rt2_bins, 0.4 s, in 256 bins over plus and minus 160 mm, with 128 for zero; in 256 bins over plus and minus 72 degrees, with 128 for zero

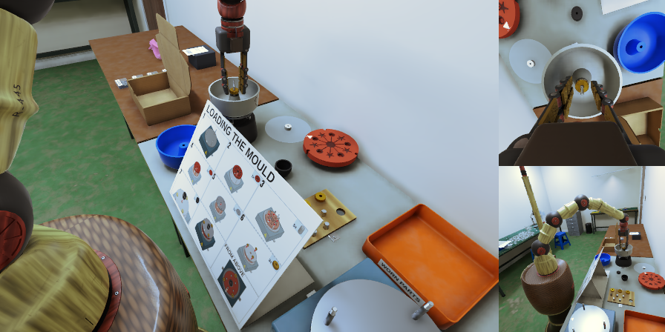R 660 375 188, -1 0 -100, -91 41 1, 40. Base. Camera 141 -269 613, 49 54 -69, 74 -67 1

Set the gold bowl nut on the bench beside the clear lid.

0 128 128 128 128 127 95 255 128 128 128
